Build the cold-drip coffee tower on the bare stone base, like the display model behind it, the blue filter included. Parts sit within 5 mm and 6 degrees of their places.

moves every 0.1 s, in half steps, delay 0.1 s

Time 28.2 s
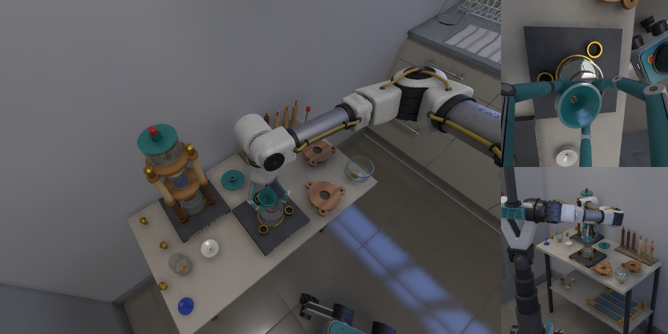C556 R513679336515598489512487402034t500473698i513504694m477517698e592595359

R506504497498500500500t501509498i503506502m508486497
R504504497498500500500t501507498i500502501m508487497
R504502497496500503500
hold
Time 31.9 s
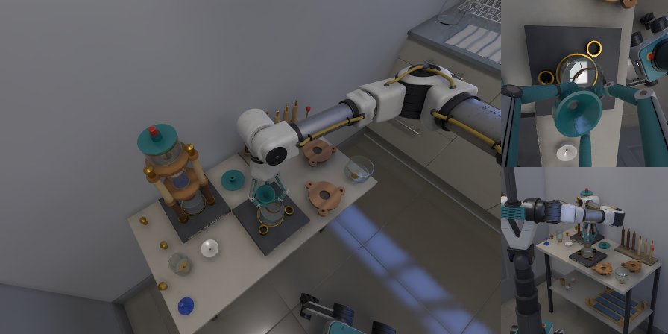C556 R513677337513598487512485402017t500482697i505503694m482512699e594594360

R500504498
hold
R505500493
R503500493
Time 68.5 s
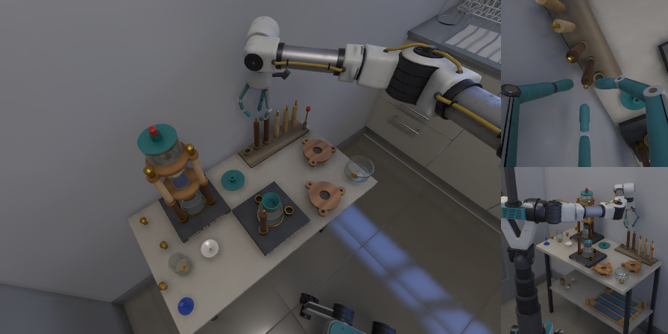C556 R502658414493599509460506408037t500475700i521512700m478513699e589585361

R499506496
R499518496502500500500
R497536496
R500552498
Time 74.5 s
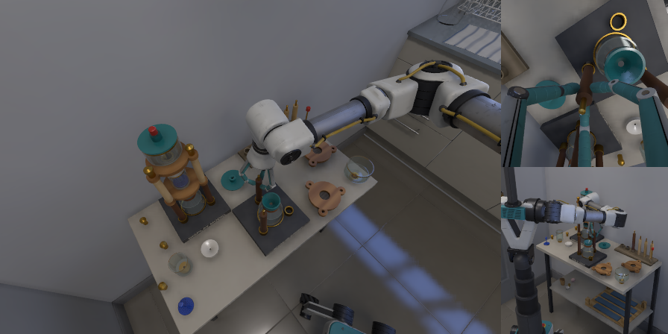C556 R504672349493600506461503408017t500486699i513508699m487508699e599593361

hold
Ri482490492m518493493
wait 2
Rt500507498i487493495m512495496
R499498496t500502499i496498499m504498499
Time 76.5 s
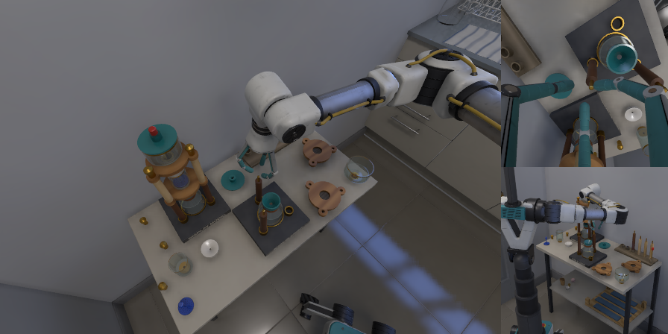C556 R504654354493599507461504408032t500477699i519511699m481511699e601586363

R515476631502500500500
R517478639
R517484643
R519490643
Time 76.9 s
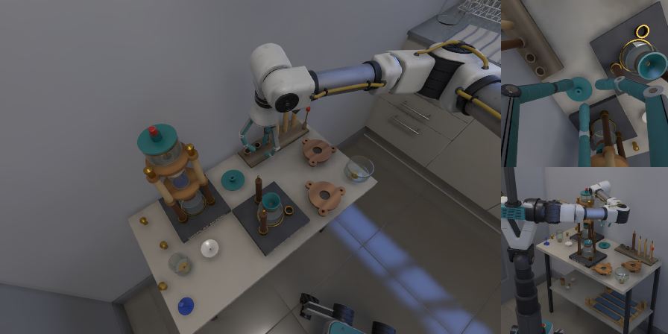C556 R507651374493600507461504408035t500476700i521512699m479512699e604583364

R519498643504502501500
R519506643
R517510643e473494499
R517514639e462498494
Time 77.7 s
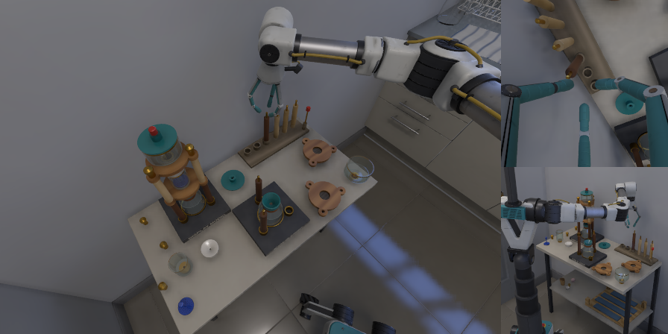C556 R512654417493599508460505408035t500476700i521512699m479512699e596583363

R505520519
hold
hold
R501498496
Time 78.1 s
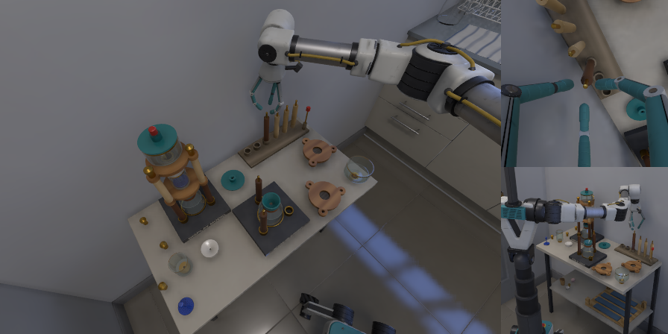C556 R513658422493599510460506408035t500476700i521512699m479512699e595584363

hold
hold
R499506496
R497520496
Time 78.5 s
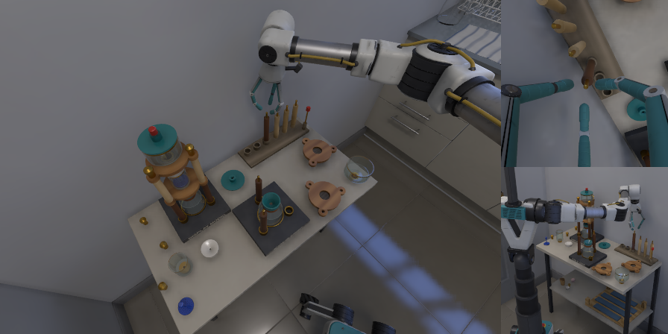C556 R512658422493599510460506409035t500476700i521512699m479512699e595584363

R497538496
R497554496
R500562498
R502566498t500503500i498498500m502499500
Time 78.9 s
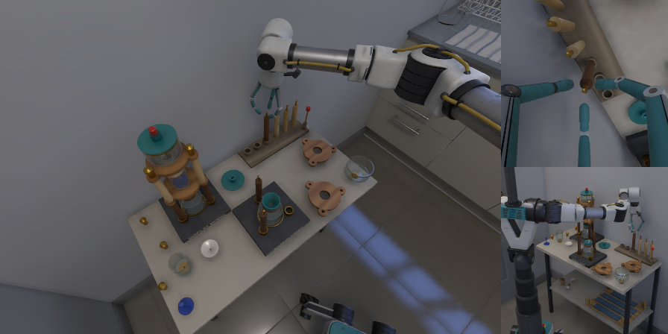C556 R512665421493599510460506409035t500476700i521512699m479512699e594587362

R502556498t500509500i493496500m507496500
R501544496t500505500i491495500m509495500
R501526496t500505500i496498500m504498500
Rt500504500i497498500m503498500
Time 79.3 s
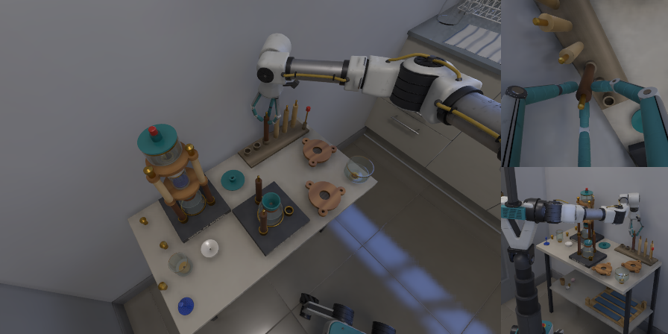C556 R512674422493599510460506408021t500482700i514508700m486508699e593590361

Rt500506498i495497498m505497498
Rt500510496i487492495m512493495
Rt500513495i482489492m517491493
hold
hold
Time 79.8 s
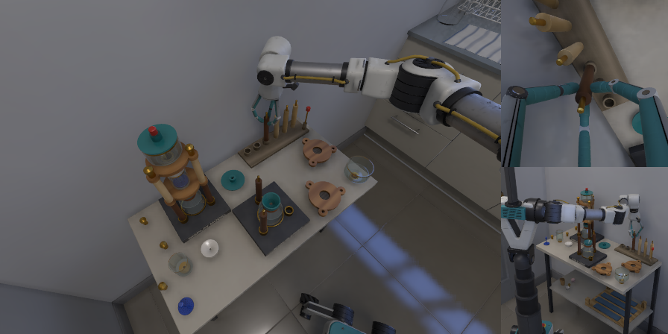C556 R512674422493599510460506408017t500485699i513508699m487507699e593591361

R501482496
R501466496
R503444491
R507432483
R517434456
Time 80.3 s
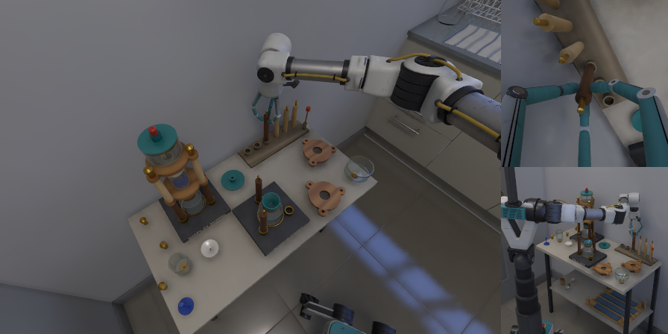C556 R512670421493599510460506409017t500485699i513508699m487507699e595589361

R528444428e564476517
R538454396498500498500e586474515
R547458374
R551460361
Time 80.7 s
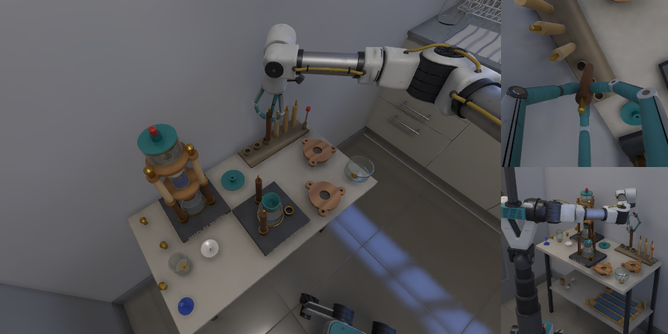C556 R516662411493599510460507409017t500485699i513508699m487507699e607584364

R551464355
R547468352
R542474348496500499500i483490493m516493494
R536482347
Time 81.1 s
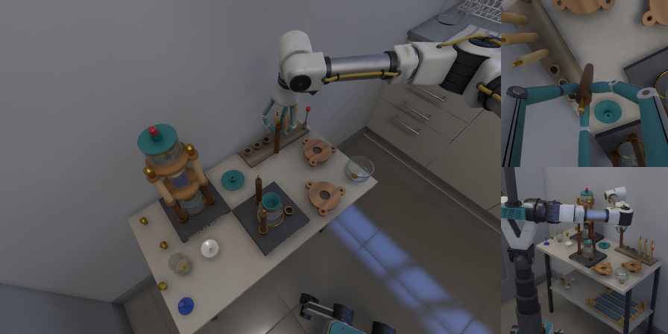C556 R523656389493599510460507409017t500485699i513508699m487507699e620581364

R532488346
R527496345
R521502344498498498500
R518508347
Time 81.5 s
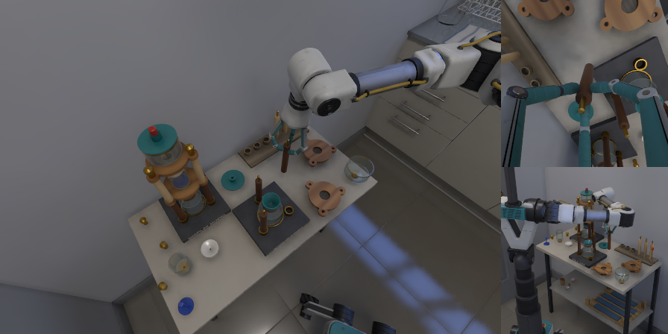C556 R527655365493599509460506409017t500486699i513508699m488508699e624580364

R516512351
R514518374498500498500e482514499
R511524401e482512499
R505532438
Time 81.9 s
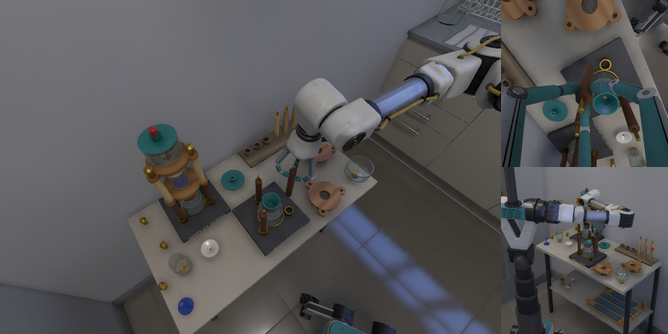C556 R530657343494599509461506408017t500486699i513508699m488508699e621583364

R504536467498500498500
R501528486
hold
hold
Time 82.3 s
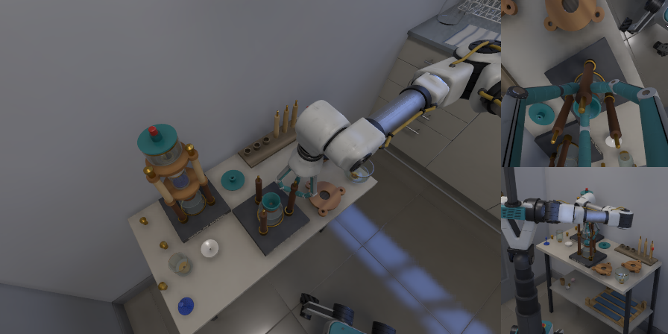C556 R530663338494600508460505408017t500486699i513508699m488508699e619585364

R502500498
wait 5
R500498498
hold
hold
hold
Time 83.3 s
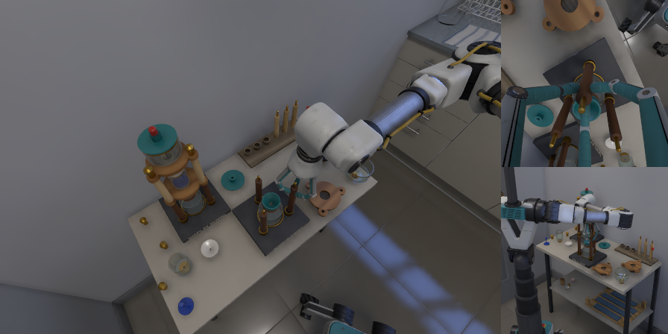C556 R530663338495600508461505408017t500486699i513508699m488508699e619585364

hold
R502502498500500502500
R502506498
R504510497501500504500t500511497i482491493m517493494
R502512498
R501512496
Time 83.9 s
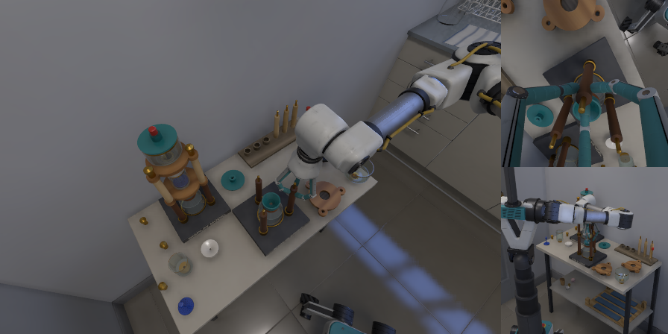C556 R530665338493599508460504408017t500486699i512508699m488508699e620585364

R501514496
R501514496
R502512498
R502512498
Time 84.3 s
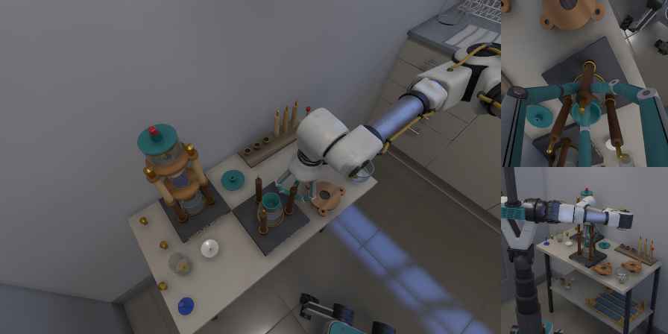C556 R530667338493599508460504408017t500486699i512509699m488508699e621586364

R502512498
R501512496
R502512498
R502512498
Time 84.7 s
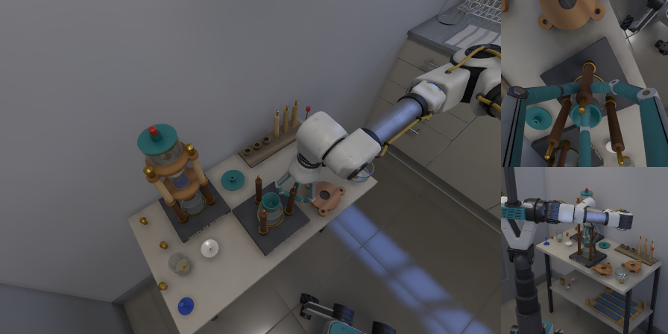C556 R530669338493599508460504408017t500486699i512509699m488508699e620587364

R502512498
R499510496
R499508496
hold
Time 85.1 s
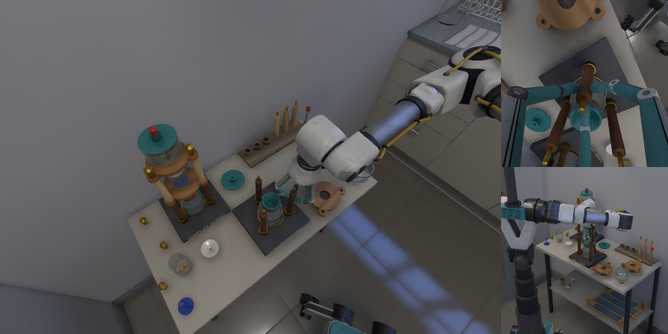C556 R530672338493599508461504408017t500486699i512509699m488508699e620587363

hold
Rt500510497i484491494m516494494
R502500498t500505498i492496497m508497497
R502498498t500499500i500500501m500500501
Ri501500500m499500500
Rt500498500i501501500m499501500
Rt500498500i501501499m498501499
R502494498t500497500i503502500m497502500
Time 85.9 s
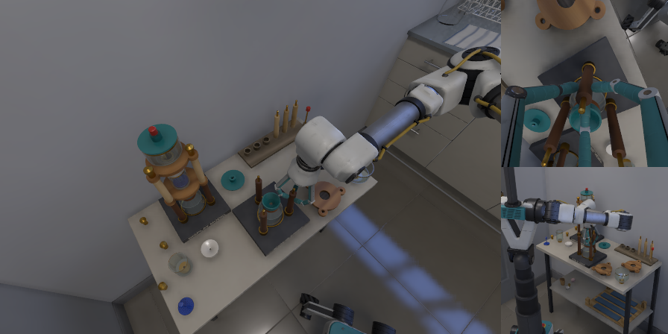C556 R530672338493599508460504408022t500483699i514510699m486509699e620588363

R502484498t500492500i507503500m493504500
R502470498m494503501
R502448498
R502430498
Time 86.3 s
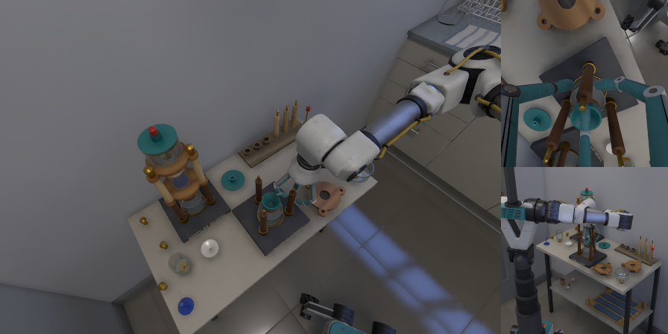C556 R530669338493599508460504408036t500475699i521513699m479513699e621586364

R502418498i501500500m499500500
R504420499498498498500t500496501i503501500m497501500
R510438510t500491501i508504500m492504500
R520464523497496496500t500486500i512507500m488507500
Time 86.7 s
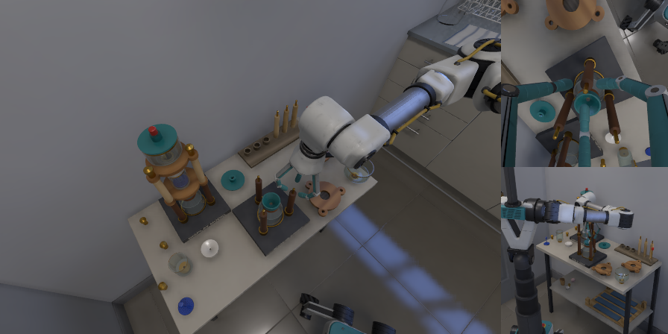C556 R530657338493599507461504408044t500471700i524514699m476514700e622583364

R538500544497494496500t500484500i515509500m485509500
R553530560497492496500t500483500i516509500m484509500
R568560565497490496500t500483500i516509500m484509500
R578580561497490494500t500483500i515509500m485509500
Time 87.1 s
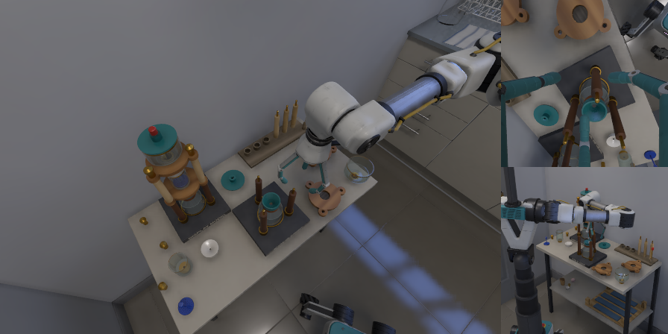C556 R537660346495600505464503407088t500449700i543525699m457525700e630579363

R583594544497490494500t500483500i515509500m485509500
R584602530495490495500t500485500i514508500m486508500
R586608517495490495500i509505500
R585610509495490497500
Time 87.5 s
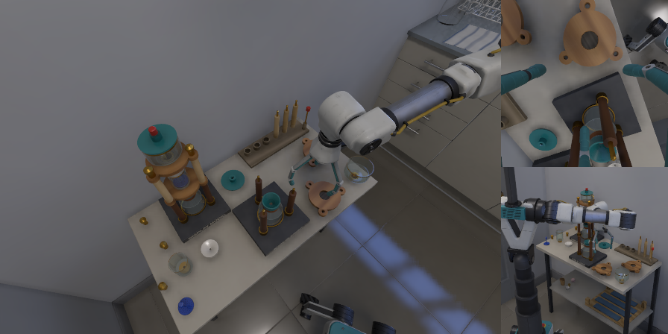C556 R550675352497600502470501405128t500430700i561535700m439535700e640576362

R578608506497490496500
R570600506497490496500
R549580503
R531558501498494498500
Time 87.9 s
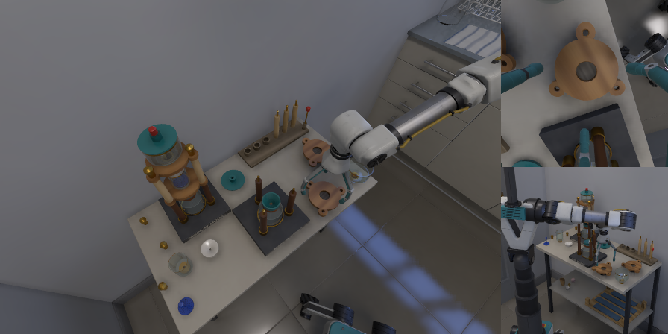C556 R562692353499600500475500403130t500429700i562536700m438536700e643576360

R514534498
hold
hold
R502500498
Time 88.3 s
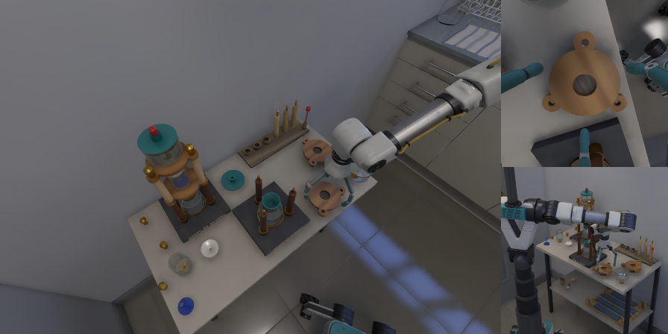C556 R563696353500600499476499403130t500429700i562536700m438536700e643577360

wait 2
R502504498
R502514498
R504528497502500500500
R504540497t500502500i498499500m502499500
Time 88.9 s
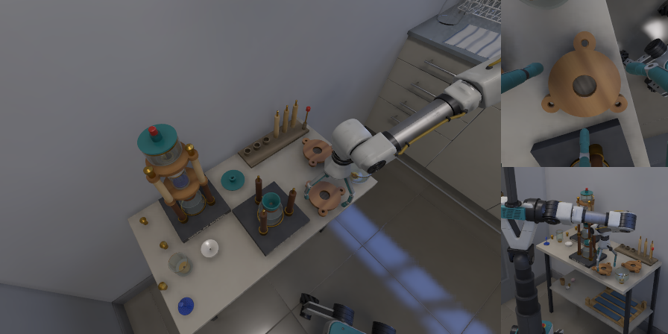C556 R563698353500600499476499403130t500429700i562536700m438536700e642578361

R502540498t500505500i496498500m503498500
R502532498m504498500
R500520498t500505500i496497500m504498500
Rt500505500i496497500m504498500
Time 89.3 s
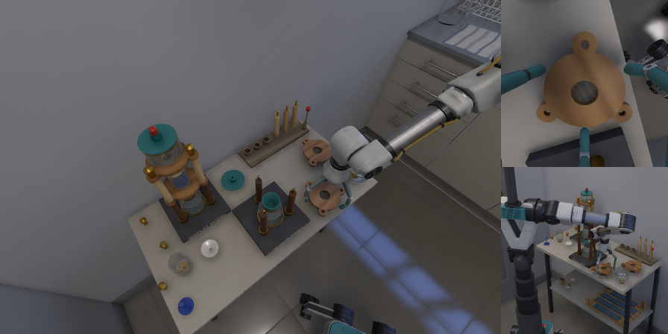C556 R564704353500600500476500403122t500434700i558534700m441534700e640581361

Rt500505500i496497500m504498500
Rt500505500i496498500m504498500
Rt500505500i496498500m504498500
Rt500499500i499500500m499500500
Rt500507500i491494500m509494500
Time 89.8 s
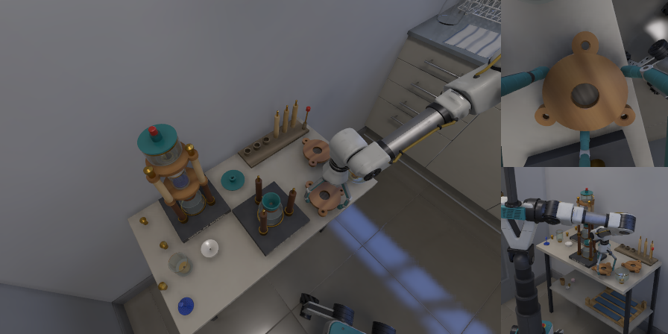C556 R564705353500600500476500403110t500440699i553531699m446531700e640581361

Rt500514500i482489500m518489500
Rt500521499i475485499m526485499
hold
R502494498
R502484498
R500468498500502500500i475485498
R492438501
R481410507500504500500
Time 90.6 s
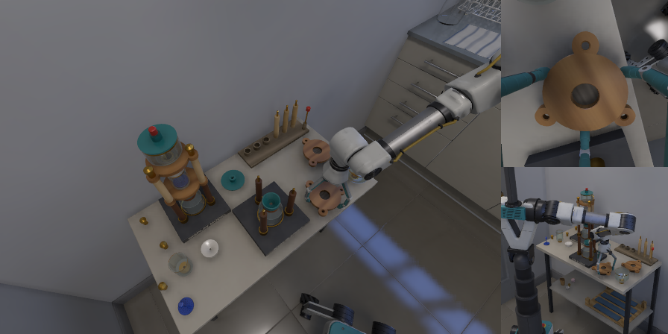C556 R564702354500600500476500403109t500441699i553531700m447531700e641580361

R459392521500506500500
R441390533
R421394545500506498500
R409402549500506498500
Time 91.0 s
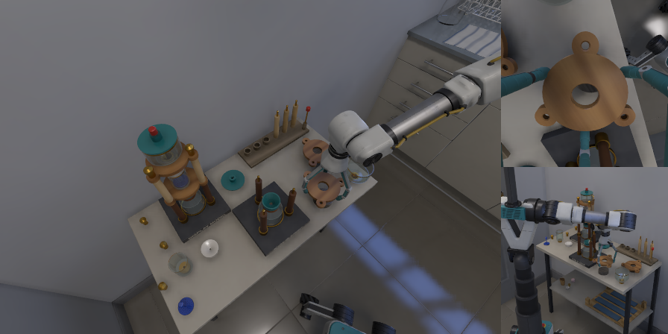C556 R557687357500600500473500404109t500441699i553531700m447531700e641577361

R400404544500508500500e435518513
R396404533500508500500e425518513
R394402509500508500500e419516512
R395404482500506500500e417514511
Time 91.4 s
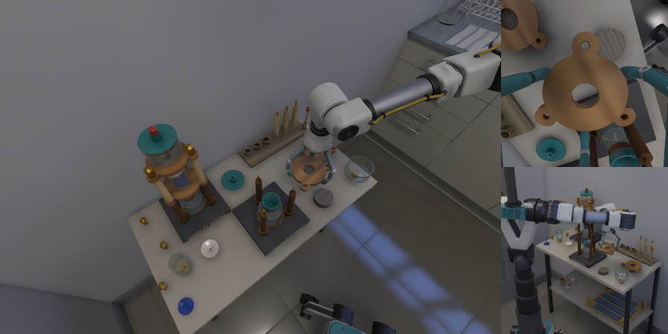C556 R542673365500600500469500405109t500441699i553531700m447531700e630580363

R402410450502506500500
R411416424502506500500
R422424402502508500500
R432432390
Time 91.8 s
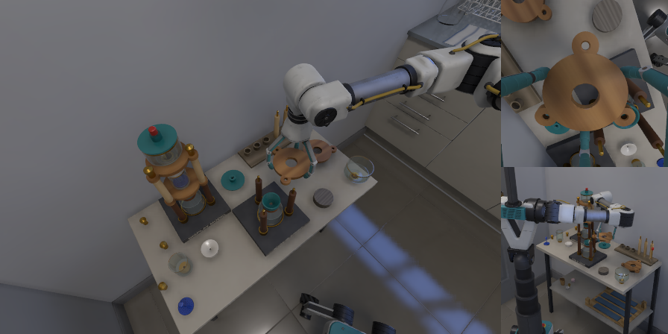C556 R527659358500600500466500406109t500441699i553531700m447531700e616582364

R440442389500506500500
R447458396500506500500
R457486418500506502500
R471516440
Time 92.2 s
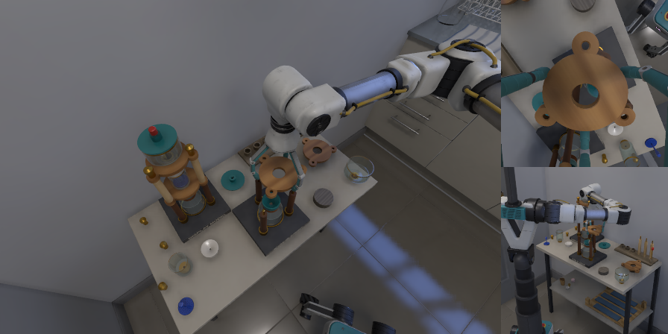C556 R517651342501600500463501407109t500441699i553531700m447531700e604585364

R484536464498504500500
R493540481
R499528492
hold
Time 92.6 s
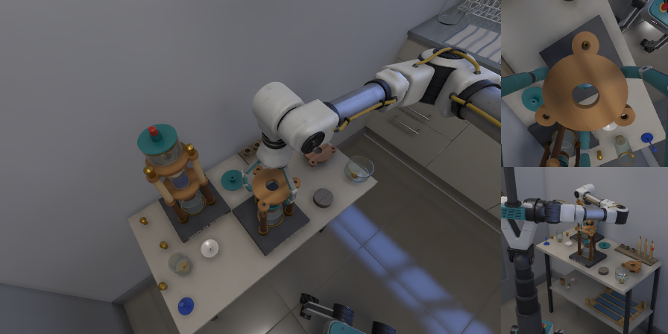C556 R513656336501600500461500408109t500441699i553531700m447531700e601588363

R502504498500500502500
hold
hold
hold
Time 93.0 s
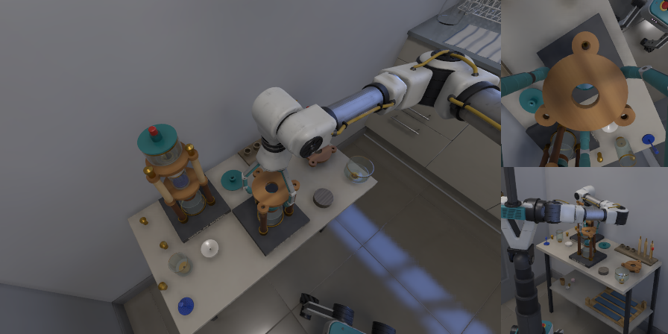C556 R513657336500600500461500408109t500441699i553531700m447531700e601588363

hold
R504500497
R504506497
R506510497
R504512497
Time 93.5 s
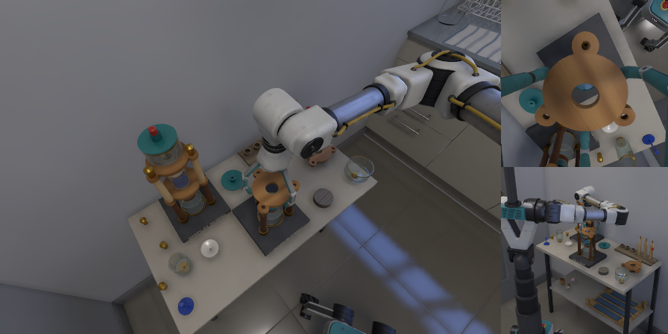C556 R514658336500600500461500408109t500441699i553531700m447531700e602588363

R504512497
R502512498
R502512498
R502512498
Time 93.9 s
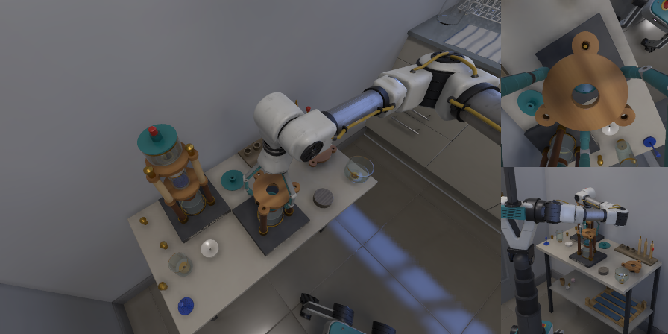C556 R514661336500600500461500408109t500441699i553531700m447531700e602589363

R502512498
R502512498
R502512498
R501512496
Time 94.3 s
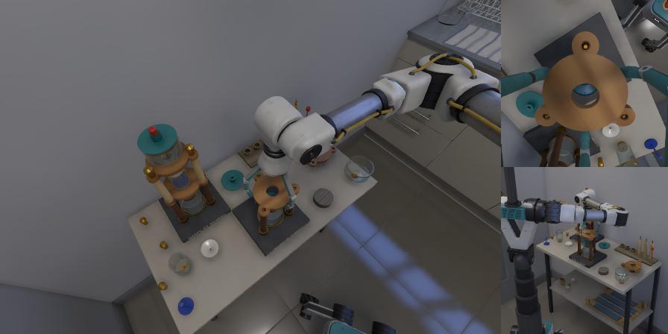C556 R514663336500600500461499408109t500441699i553531700m447531700e602590362

R499512496
R500514498
R500514498
R502512498
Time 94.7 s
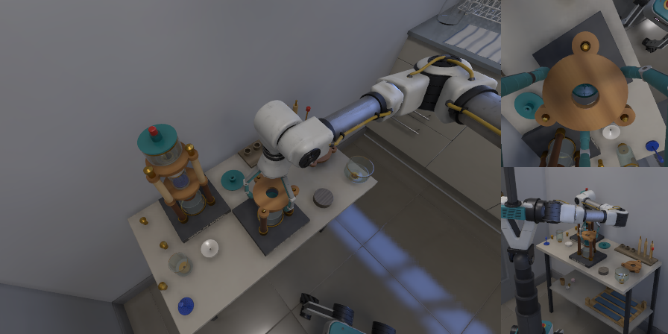C556 R514666336500600500461500408109t500441699i553531700m447531700e602591362

R501510496
R502508498
R502504498
hold
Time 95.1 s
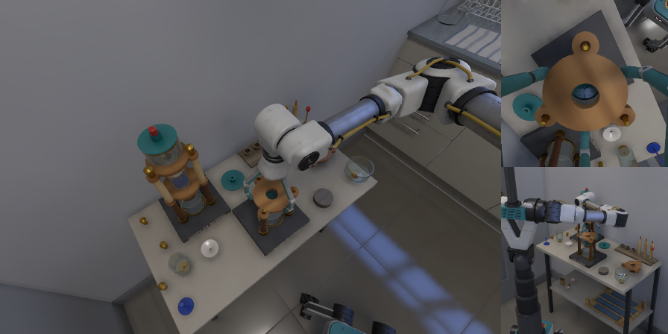C556 R514667336500600500461500408109t500441699i553531699m447531700e602592362

hold
Rt500509500i488492500m513493500
Rt500499500i500500501m500500501
R502498498i501500500m499500500
Rt500499500i501501500m499501500
Rt500498500i501501500m499501500
R502494498t500497500i502501500m498501500
R502482498t500490500i507504500m493504500
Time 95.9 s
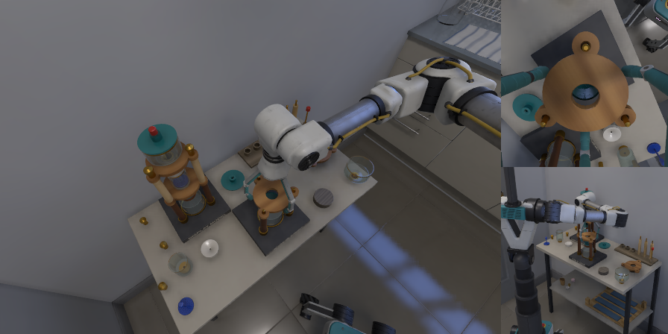C556 R514667336500600500461500408115t500438699i555532700m444533700e602592362

R501464496t500490500i507504500m492504500
R497440494m495502500e501474506
R490422488t500505500i497498499m502498499
R468426477t500512500i491495499m508495499
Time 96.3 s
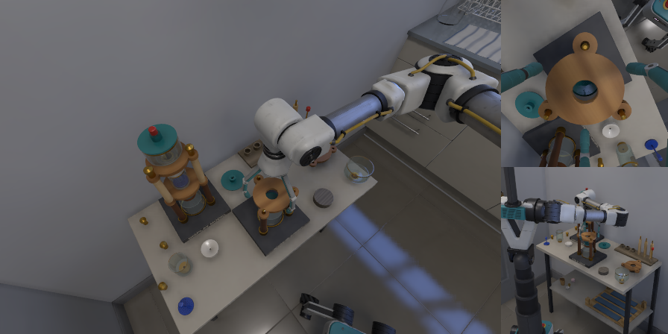C556 R513660336499600500461500408129t500429699i561536700m438536700e602589363

R444444459t500513500i490494500m509494500
R415476442t500513500i489493500m511494500
R392502430t500513500i489493500m511494500
R380522422t500512500i489494500m510494500
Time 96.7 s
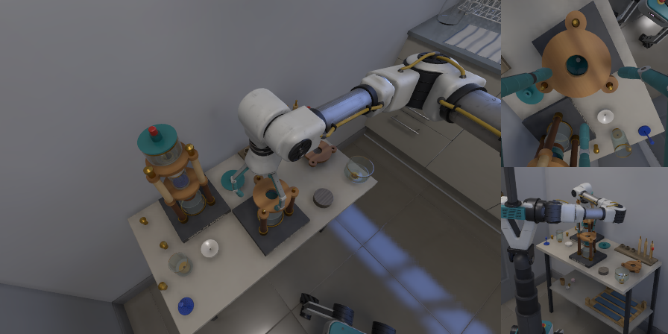C556 R502655329500600499461500408096t500447699i547527699m451528699e588589360

R374528417t500511500i489494500m510494500
R374530417t500505500i495497500m510494500
R374530417t500504500i496497500m504497500e378518428
R374532417t500501500i499500500m501500500
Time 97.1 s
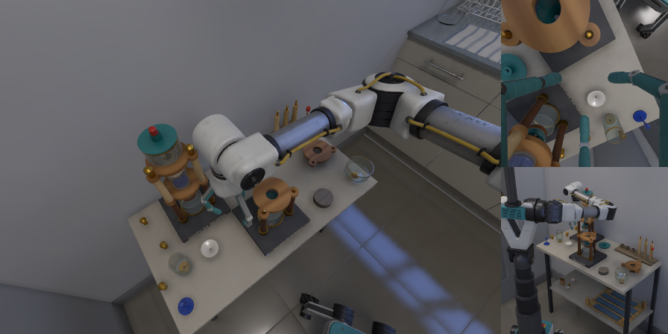C556 R482660317501600499461500408074t500457699i538522699m462522699e567594350

R374532417t500506499i493496499m505497499
R373532415t500501500i498499500m502499500
R374530417t500505500i494496500m507496500
R378536418t500498501i502501501m499500501
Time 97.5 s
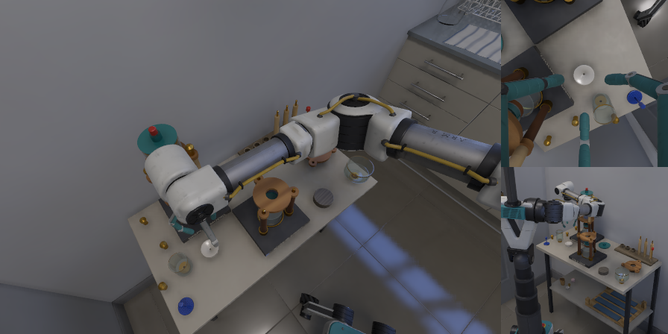C556 R462665304501600499461500408066t500461699i534520699m465520699e548596335

R382544421
R401564432m497502500
R424580448
R454578468
